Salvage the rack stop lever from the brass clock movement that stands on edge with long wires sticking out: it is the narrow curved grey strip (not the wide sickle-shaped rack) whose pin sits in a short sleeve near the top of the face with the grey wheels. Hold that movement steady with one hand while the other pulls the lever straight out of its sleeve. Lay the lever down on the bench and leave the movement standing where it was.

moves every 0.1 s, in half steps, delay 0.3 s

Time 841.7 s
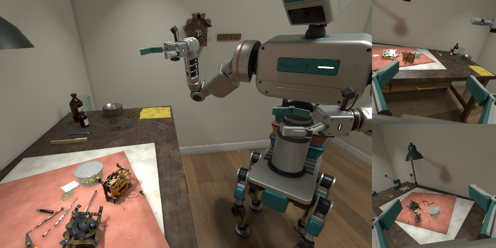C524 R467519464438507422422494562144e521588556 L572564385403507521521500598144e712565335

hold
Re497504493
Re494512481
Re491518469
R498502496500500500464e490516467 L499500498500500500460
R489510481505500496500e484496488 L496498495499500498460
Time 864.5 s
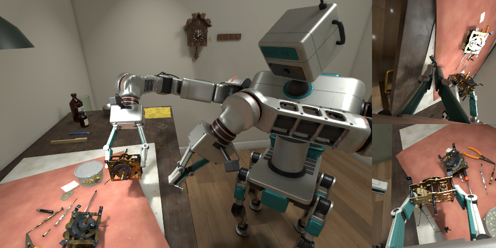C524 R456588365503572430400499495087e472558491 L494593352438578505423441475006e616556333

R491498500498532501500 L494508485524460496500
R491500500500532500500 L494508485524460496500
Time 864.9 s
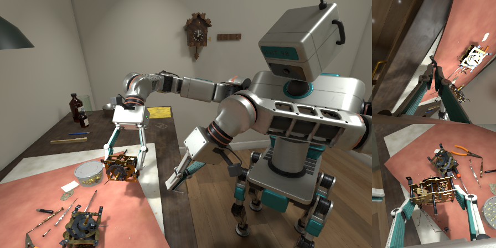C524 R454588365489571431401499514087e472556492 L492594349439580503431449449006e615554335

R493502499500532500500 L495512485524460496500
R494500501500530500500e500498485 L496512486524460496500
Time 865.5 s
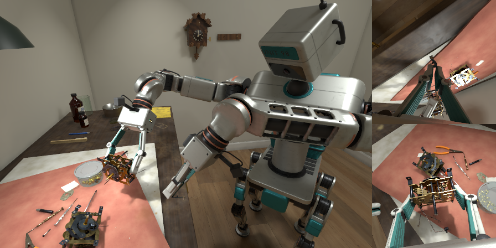C524 R452589364471572437409499542087e473554490 L491597345442582499454467418006e612553337

R496502500500532500500 L495518489523458497500
R496506500500532500500 L496520491523458498500
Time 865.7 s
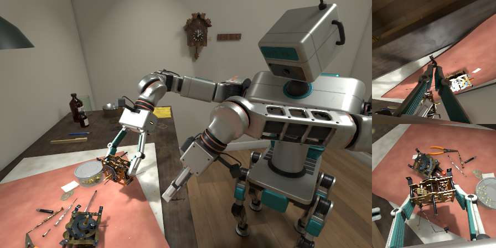C524 R452589364465572440413500550087e473554488 L490599344443582499464474411006e612553338

R497504499499532503500 L498522490523460498500
R498502501499532503500 L500524489523460498500
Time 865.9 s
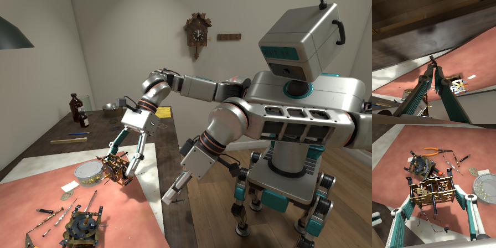C524 R451589364459572443419500558087e473552485 L490600343444583498475480405006e611552339

R497502499501532502500 L498530490522462499500
R496504500500532500500 L497542493514474498500
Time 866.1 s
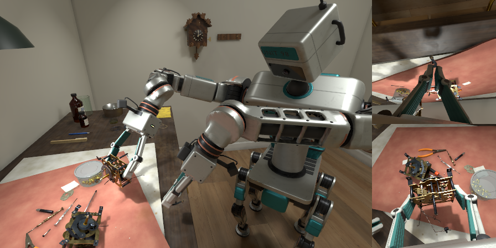C524 R451590364454572448425500566087e473551483 L489602343445584496487487402006e610553340

R497502499500530500500 L499550494
R498502501500530500500 L499548498
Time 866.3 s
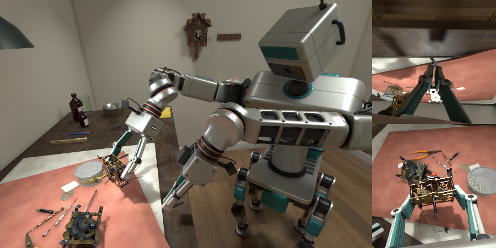C524 R451590364449571452431499573087e474550480 L489604342446584496499494400006e609553341

R498504501500532500500 L500540500
R500504500500532500500 L500528500
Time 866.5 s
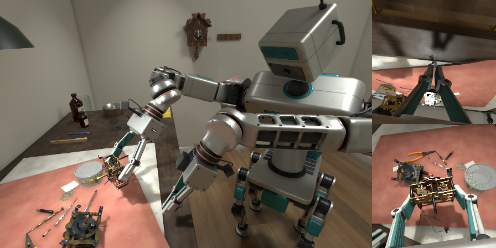C524 R450591364445572457438499579087e475548476 L489608341447585495507499400006e608554341

R500504500500530500500 L502520499e501502497
R501502502501522502500
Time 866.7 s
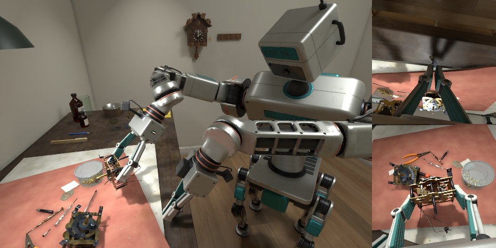C524 R450591364441572462446500584087e476547473 L489612341447585495507499400006e608557341

L501504502
L501502502500500500500
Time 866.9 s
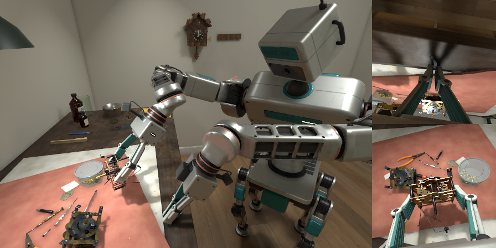C524 R450592364438572468454500589087e477546469 L489615341447585495507499400006e608558340

hold
hold
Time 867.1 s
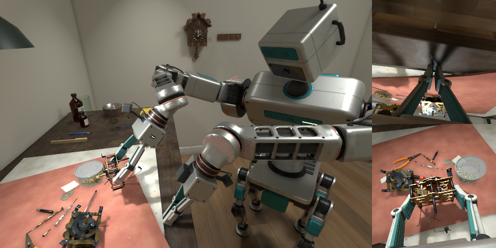C524 R450592364436572473460499592087e478545466 L489615341447585495507499400006e608558340

L500502500500500500520
hold
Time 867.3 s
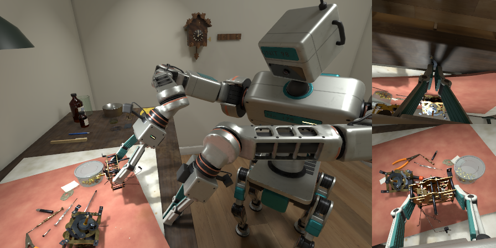C524 R450592364435571473461499592087e478544465 L489615341447584495507499400006e608558340

hold
L499504503
hold
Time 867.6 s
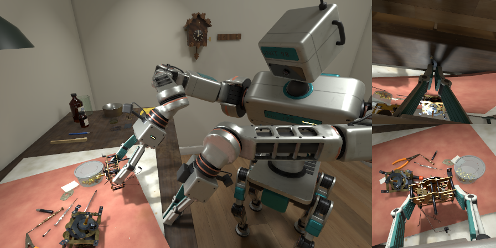C524 R450592364435571473461499592087e478544465 L489615341447584495507499400006e608558340

hold
L499502503
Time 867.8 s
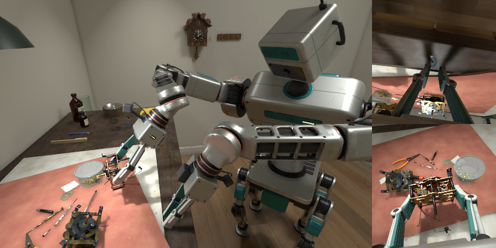C524 R450592364435571473461499592087e478544465 L489615340446584495507499400025e609557340

L506488504
L515468504
L533440501
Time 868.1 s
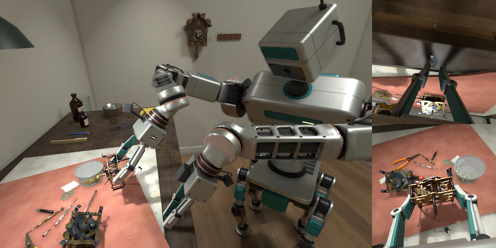C524 R450592364435571473461499592087e478544465 L489615340447584495507499400025e609557340

R502496499498502501500 L551416497
R500502500500514500500 L570414495
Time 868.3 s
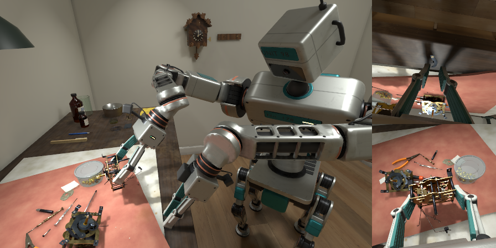C524 R450592364435572473461499592087e478544465 L490615341447585495507499400025e609557340

R497510499500528500500 L584418491e578432459
R497512499500540500500 L596430486
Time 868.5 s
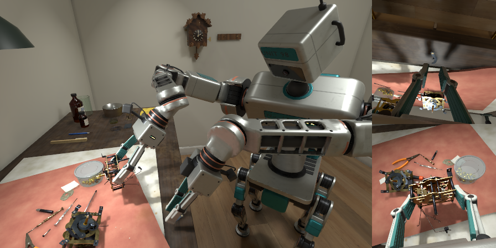C524 R450592364435571473461499592087e478544465 L493609341446584495507499400026e611554338

R500510500501544502500 L606436482
R501510502501544502500 L606448482
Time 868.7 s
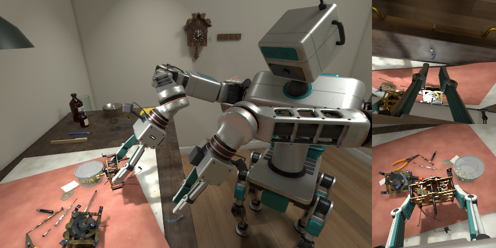C524 R450592364434571475464500593087e478544464 L498601340446584495507499400026e616549335

R498514501501544502500 L601458482
R498516501500544500500 L587470484e579488465
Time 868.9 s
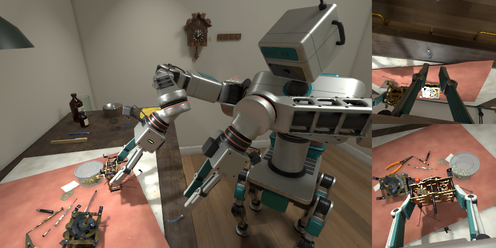C524 R449593364432572484476500597087e480543460 L507595339446584495508498400026e624543331

R498514501500544500500 L570478486e562506468
R501514502498544501500 L544486491
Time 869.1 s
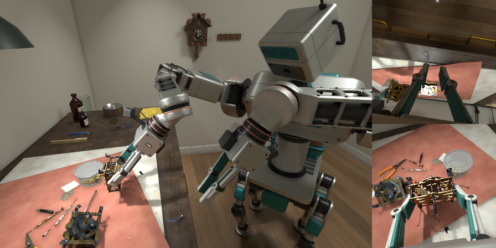C524 R449594364430571493489499599087e483542454 L516591337446584495508499400026e632539327

R500518500499544503500 L522496495
R500522500501542502500
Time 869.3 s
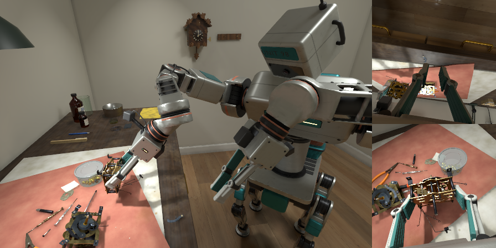C524 R449596365430572503503499600087e486542448 L523588336446584495507499400026e640538324

R500522500501540502500
R502524499500528500500
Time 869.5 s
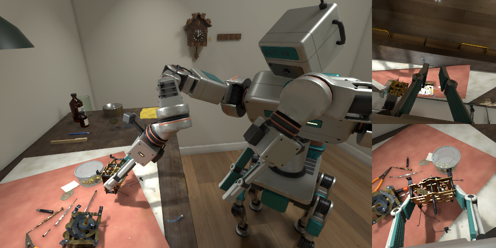C524 R449597365431572512516499599087e489542442 L527587335446584495507499400026e644539321

R500530500
R498532501
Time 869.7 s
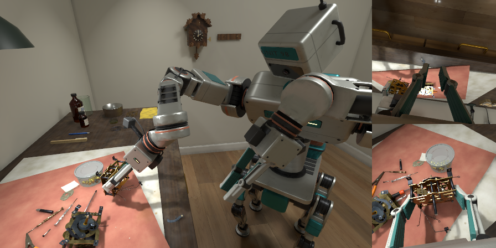C524 R449599365433571521529499596087e492544436 L527587335447584495507499400026e645539321

R500528500
R502520499
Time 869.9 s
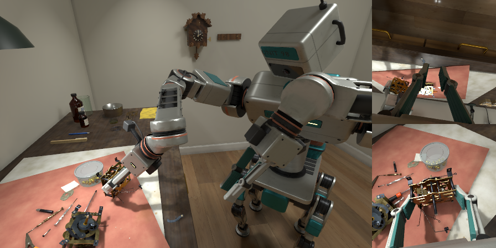C524 R449602365435572527537499593087e495545432 L527587335447584495507499400026e645539321

R502514499
R501508502
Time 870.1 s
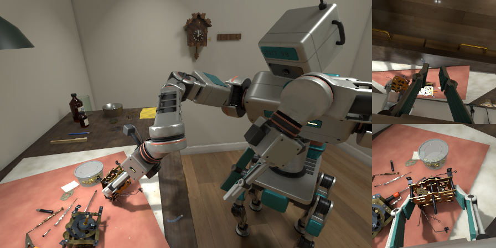C524 R449605365436572527538499593087e495547431 L527587335447584495507499400026e645539321

R501506502500500500525
hold
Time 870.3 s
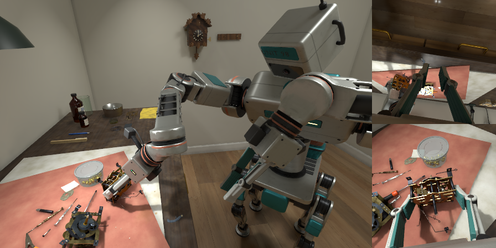C524 R449606365435572527537499593087e494548431 L527587335447584495507499400026e645539321

hold
hold
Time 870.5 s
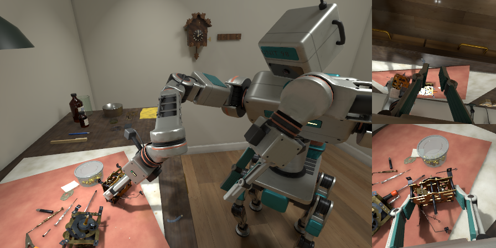C524 R449607365435571527537499593087e494549431 L527587335447584495507499400026e645539321

hold
hold
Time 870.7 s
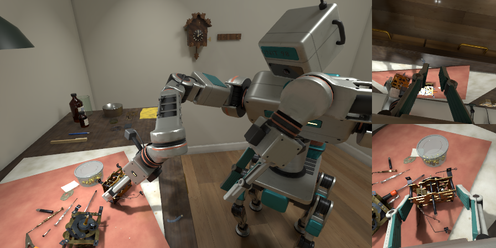C524 R449607365435572527537499593110e494549431 L527587335447584495507499400026e645539321

R502496499
R509486496
R520472491
R533456485
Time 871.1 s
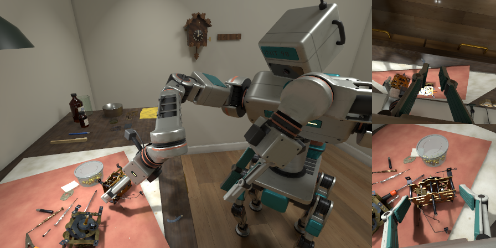C524 R449607365435572527537499593112e494549431 L527587335447584495507499400026e645539321

R540442482
R545436482
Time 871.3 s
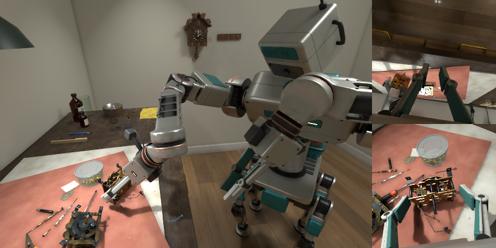C524 R450607365435572527537499593112e494549431 L527587335447584495507499400026e645539321

R545432482
R545432482
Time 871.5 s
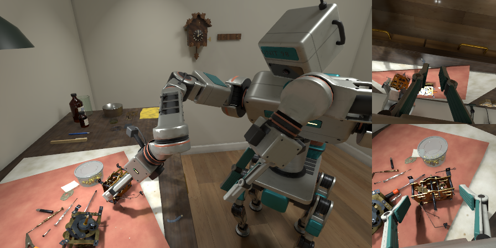C524 R452604364435572527537499593112e496546430 L527587335447584495507499400026e645539321

R540432482
R534440487
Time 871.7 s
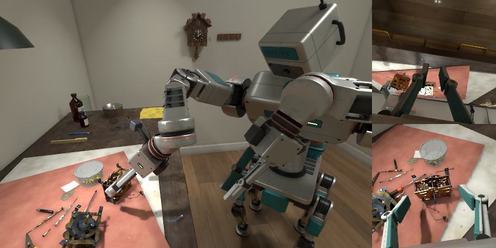C524 R456598362435571527537499593112e499543429 L527587335447584495507499400026e645539321

R525450491
R514468496
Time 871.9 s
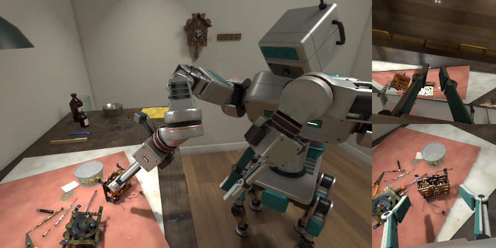C524 R459592360435571526537499593112e502540427 L527587335447584495507499400026e644539321

R507486497
hold
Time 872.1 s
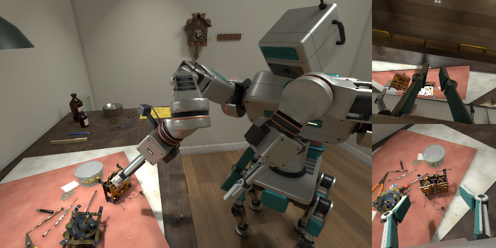C524 R463587359435572526537499593112e505537426 L527587335447584495507499400026e644539321

hold
hold
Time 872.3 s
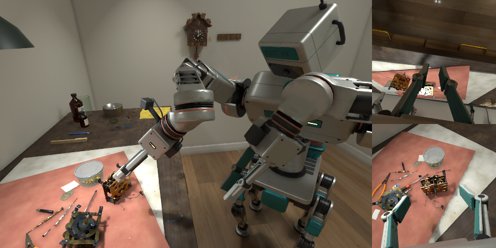C524 R464583359435572527537499593112e507535425 L527587335447584495507499400026e645539321

hold
hold
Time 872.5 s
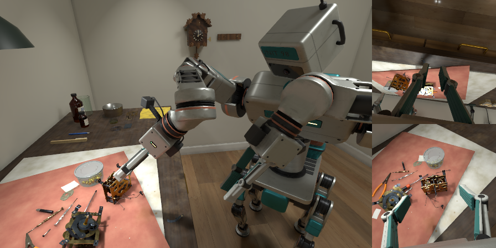C524 R465583358435572527537499593112e507535425 L527587335447584495507499400026e645539321

hold
hold
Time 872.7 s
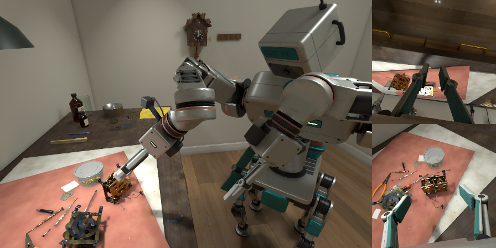C524 R465583358435572527537499593112e507535425 L527587335447584495507499400026e645539321

hold
hold
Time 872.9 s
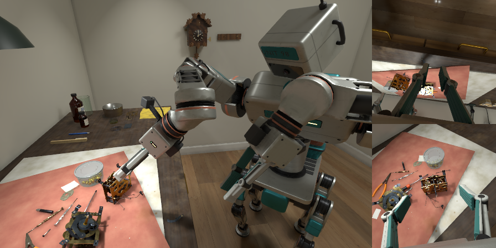C524 R465583358435572527537499593112e507534425 L527587335447584495507499400026e645539321

hold
hold
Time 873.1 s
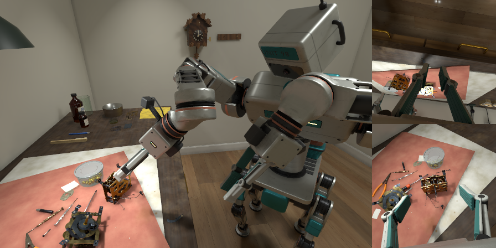C524 R465583358435572527537499593112e507535425 L527587335447584495507499400026e645539321

hold
hold
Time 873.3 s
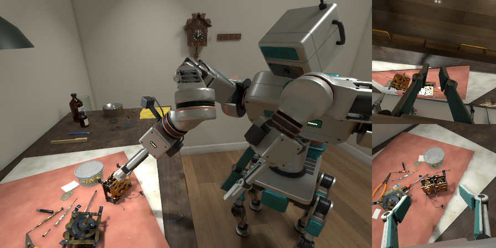C524 R465583358435572527537499593112e507535425 L527587335447584495507499400026e645539321

hold
